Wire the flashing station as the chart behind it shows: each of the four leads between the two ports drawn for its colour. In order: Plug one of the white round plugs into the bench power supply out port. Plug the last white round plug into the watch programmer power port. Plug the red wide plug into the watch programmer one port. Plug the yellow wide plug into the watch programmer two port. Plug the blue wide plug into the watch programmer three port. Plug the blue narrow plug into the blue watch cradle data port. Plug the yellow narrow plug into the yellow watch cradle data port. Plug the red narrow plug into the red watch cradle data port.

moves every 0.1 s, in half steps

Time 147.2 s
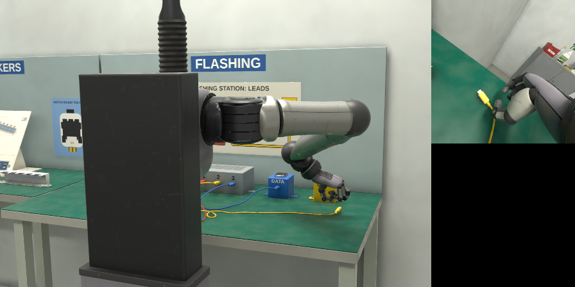C509 R591606624521595523590490458009t515524591i515555591m506536562r492534555e584536560

R502506507508512500500t500499499
R506516514516524498500
R507524518520534500500t500499500
R509528517523538500500
R506530514523536500500
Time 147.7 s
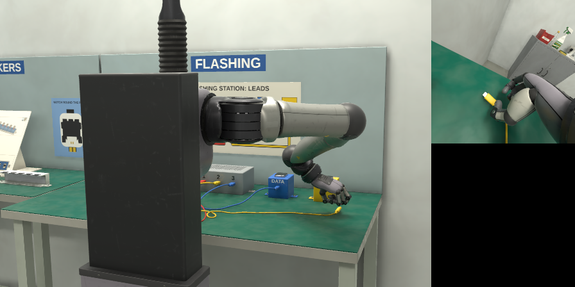C509 R593610627526592529581495441010t515523591i515555591m506536562r492534555e582538564

R504532510520532500500
R502530507514522500500
R501528504
R500518503
hold
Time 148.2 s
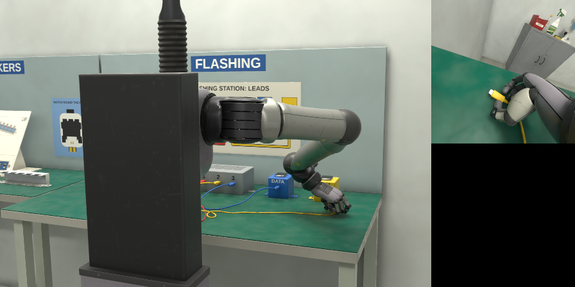C509 R594615629530590532573500432010t515523591i515555591m506536562r492534555e580542567

hold
hold
Rt500504500i500496501
Rt500505500
Ri501495500
Rt500503500i501494500
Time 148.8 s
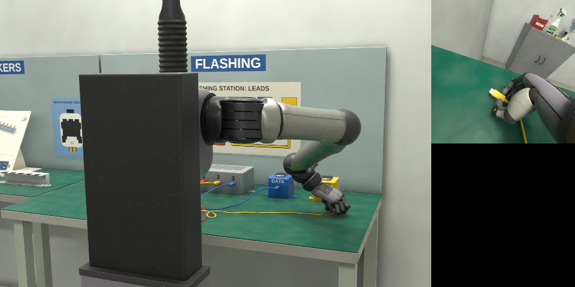C509 R594616629530590532573500432004t515527591i515551592m506536562r492534555e580542567

Ri501494500
Rt500497499i500499499
Rt501507495i502492494m500500499r500500499
Rt502517489i503485488m500500497r500500497
Rt503523485i504480484
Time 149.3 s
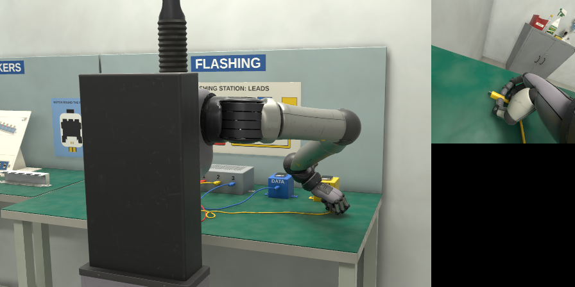C509 R594616629530590532573500432000t515529589i517545589m506536561r492534554e580542567

Rt503521486i503483487m500500497
Rt503522486i503482488m500500497r500500498
Rt503518489i503485491r500500498
R499500499t502513492i502488494m500500497r500500498
Rt502512492i502490494r500500498
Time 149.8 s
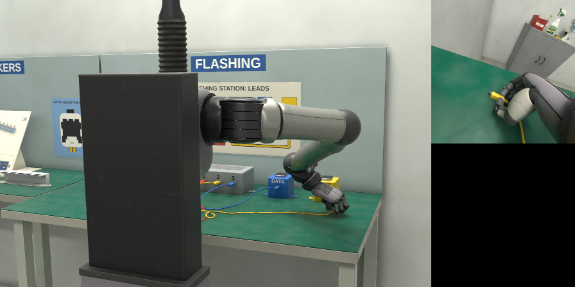C509 R594615629530590533573500432000t514529590i516546591m506537557r492534551e580542567

Rt502512493m500500497r500500498
Rt503515491i503487491r500500498
Rt503517489i504485489m500500498r500501498
Rt503519487i504483487m500501498
Rt504521485i505481485
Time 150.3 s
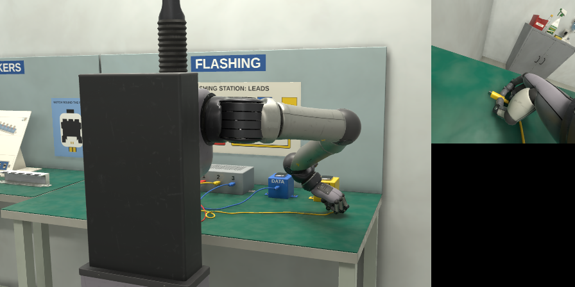C509 R594615629530590533573500432000t514529590i516545591m506537553r492535548e580542567

Rt504523484i505480484r500501499
hold
hold
Rr499501500
hold
Rt504522483r500496502
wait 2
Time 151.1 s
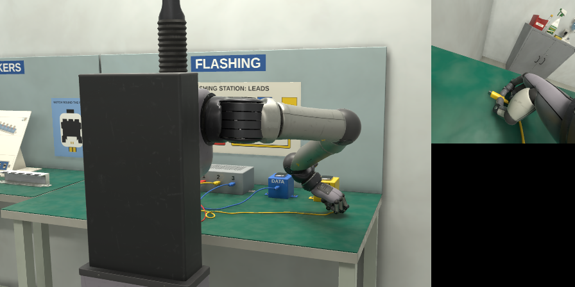C509 R594615629530590533573500432000t515530590i516545591m506538553r491534548e580542567

hold
hold
hold
hold
hold
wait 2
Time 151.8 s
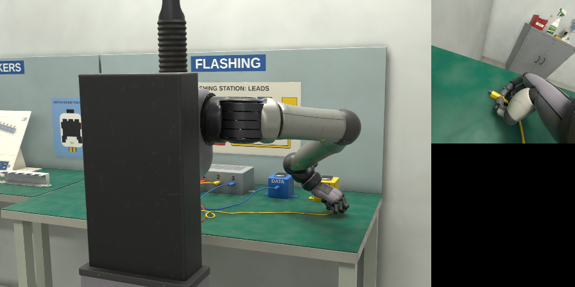C509 R594615629530590533573500432000t515531590i516545591m506538553r492532549e580542567

hold
hold
R497498500
R497486500501500501500
R497470500503500506500e510490481
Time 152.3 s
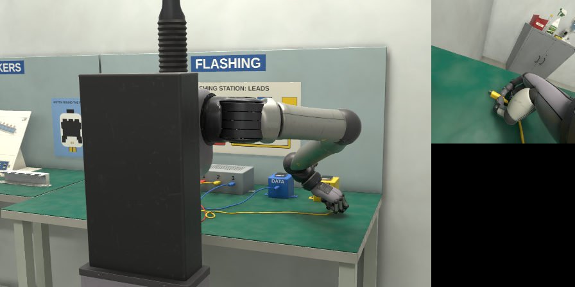C509 R594615629530590533573500432000t515531589i516544591m506538553r492532549e580542567

R497452500509498517500e516484466
R496440499515496528500
R494438500520494536500
R490442502523492539500
R486450503523492542500
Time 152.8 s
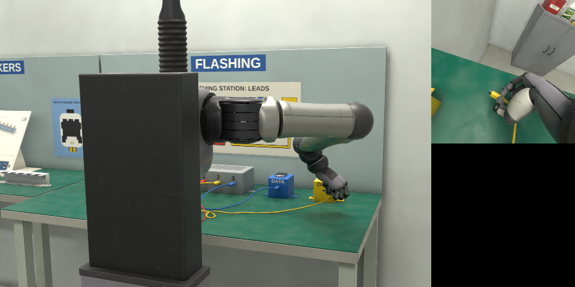C509 R592604629509589544573524436000t516531590i516544591m506538553r492532549e585538557

R483458506523492542500
R483466506523492542500
R482474507523492542500
R482480510523492542500
R480486512523492542500
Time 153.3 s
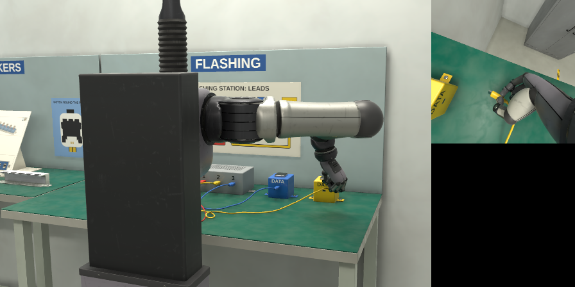C509 R588598631480579558564555446000t516530590i516544591m506538553r492532549e587535546

R480492514525492544500
R480498517525492544500
R482504519525492544500
R483510520523492542500
R486514523523492542500
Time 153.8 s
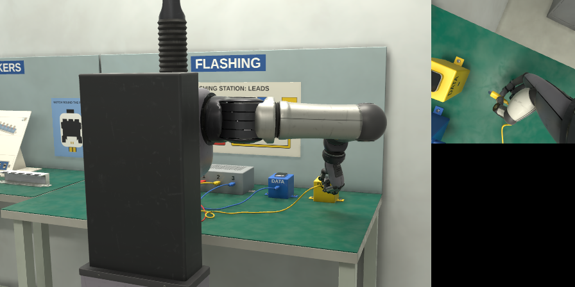C509 R583598635455559567545580461000t516530590i516544591m506538553r492532549e587537542

R489518526523492542500
R492524528523492542500
R495528531523492542500
R500530534525494541500
R502532535525494541500
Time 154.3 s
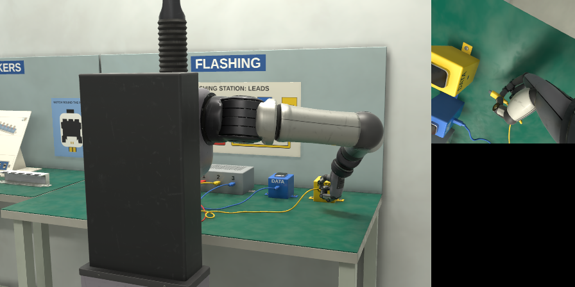C509 R582602642438531572520595477000t516530590i516545591m506538553r492532549e587542545

R506530534520494534500
R507526530516496527500
R505518521
R502510513
hold
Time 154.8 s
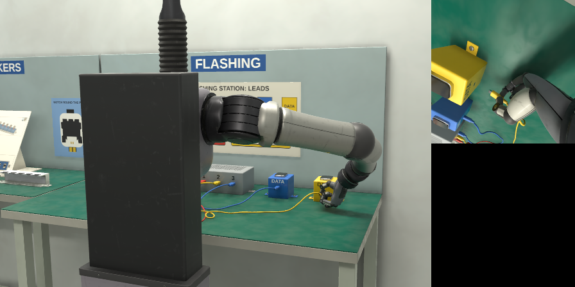C509 R583606647432515572506599486000t516530590i516545591m506538553r492532549e584549552

R499498501
R499498499500500500500
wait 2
R503500511508492497500
R506502523515486496500
R509502531515486496500
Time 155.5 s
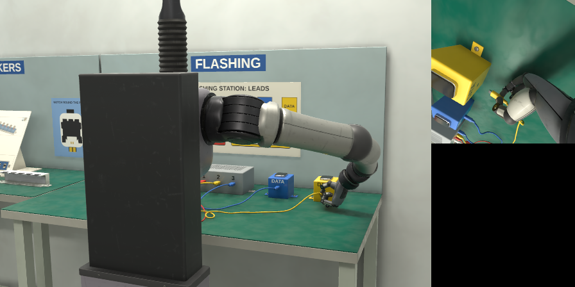C509 R584607649429512570508599491000t516530590i516545591m506538553r492532549e583550554

R509502531
R509500525
R507498521
R506498517
R504498515
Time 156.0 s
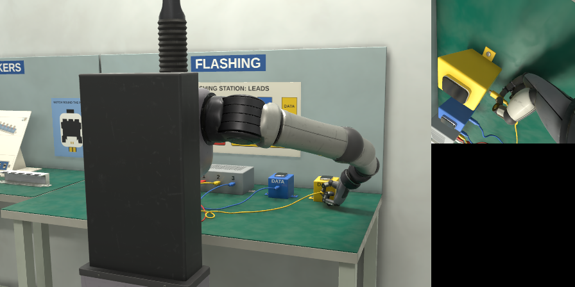C509 R586607654428511568509599494000t516530590i516545591m506538553r492532549e581553561

R503496511499500501500
R503496511
R503496511499502501500
hold
hold
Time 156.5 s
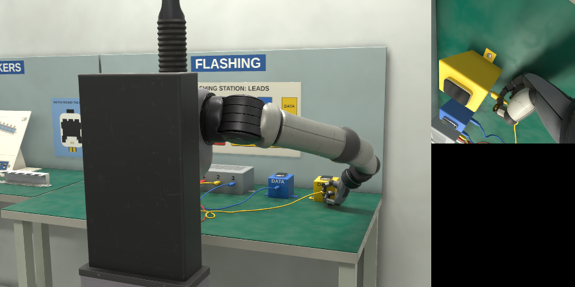C509 R587607654428511568508599493000t515530590i516545591m506538553r492532549e579553564

hold
hold
R497496509
hold
hold
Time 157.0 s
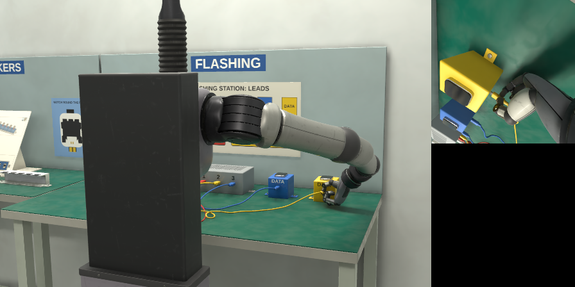C509 R587607654428511568508599493000t515530590i516545591m506538553r492532549e579553564

hold
R499496510499500499500
R500496514497500500500
R502494518496500501500
R503494523494502503500
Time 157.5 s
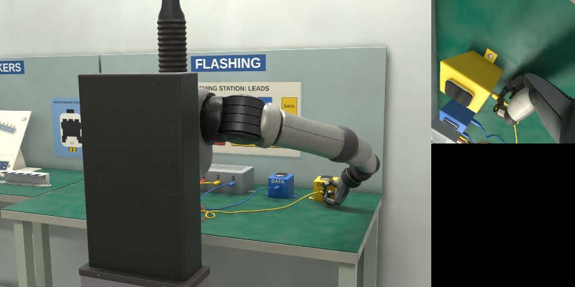C509 R587607655428512568508599491000t514530590i516545591m506538553r492532549e579553565

R505494524494502503500
R506492525494502503500
hold
hold
hold
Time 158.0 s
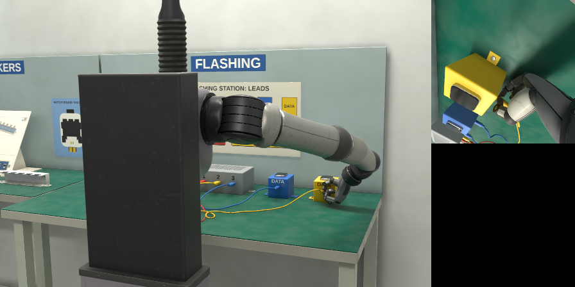C509 R588606657428513568506599487000t515529591i516545591m506538553r492532549e576553571

hold
R499496510
hold
hold
hold
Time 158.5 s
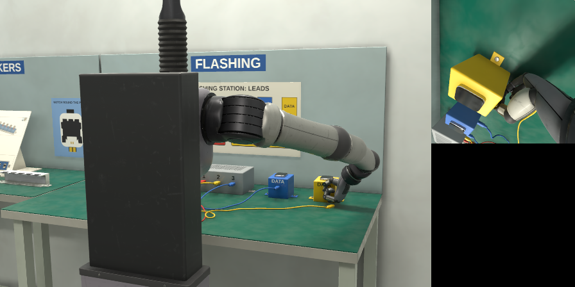C509 R588606659428513568506599488000t516534588i517540588m506538553r492532549e576553572

hold
R500496500
hold
R499496501497500500500
R494498503
R496498504
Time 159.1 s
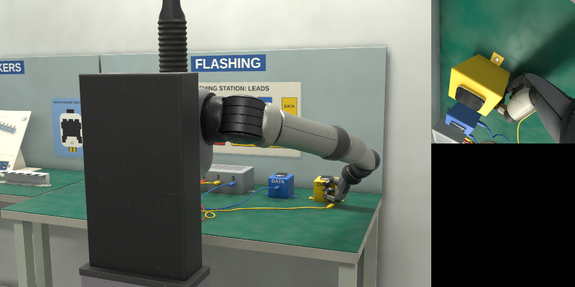C509 R588606658428513568506599487000t516534588i517540588m506538553r492532549e575553572

R499498504
hold
hold
hold
hold
R496502493504498499500
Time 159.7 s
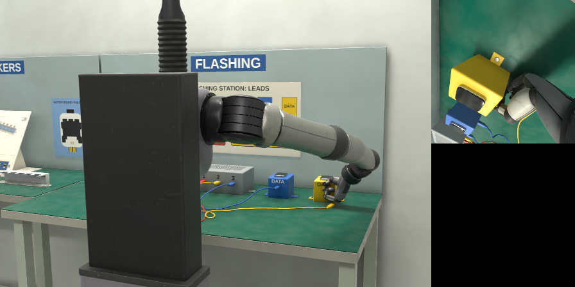C509 R588606659428514568506599486000t516534588i517540588m506538553r492532549e575553573

R491504480510498496500
R488506469513498496500
R484502462513498496500
R482500461
R481498462
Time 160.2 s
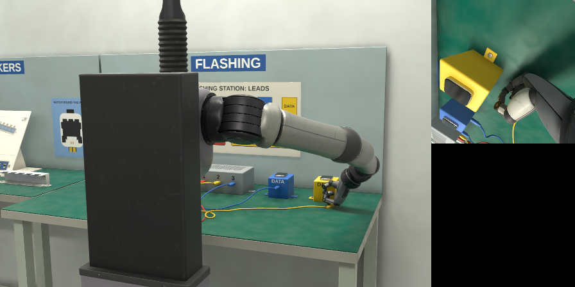C509 R586607654428511568508599493000t516534588i517540588m506538553r492532549e580553562

R482498461501500499500
R484498462
R487498470
R490498482
hold
